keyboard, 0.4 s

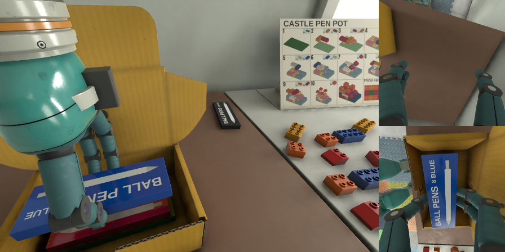R -104 166 117, 1 100 1, -31 0 95, 50, tips 0 -34 145, 12 33 147, -12 34 146. L -399 121 98, 0 100 -1, -93 0 -37, 126, tips 0 76 145, 12 -74 147, -12 -74 147. Base. Head -22 34. Camera 1048, 0 56 83, 100 0 0

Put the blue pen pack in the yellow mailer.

R> a4 f45 w10 x15
